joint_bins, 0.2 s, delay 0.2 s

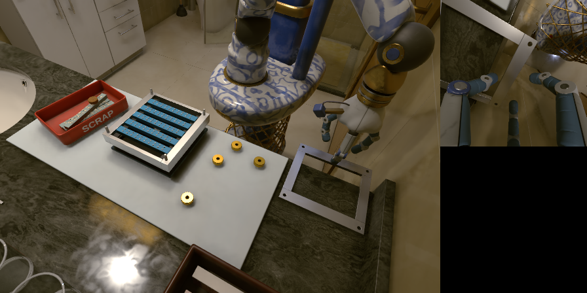R joints -43 23 28 103 -13 57 -114, 242 403 39, 1 0 -100, -98 -18 -1, 62, tips 0 -39 147, 34 20 146, -34 19 146. Torso joints 400. Camera 722 414 481, -51 -39 -77, -65 76 4

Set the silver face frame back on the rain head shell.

128 128 128 128 128 128 128 111 128 128 128 128 128 128 128 128 128 128
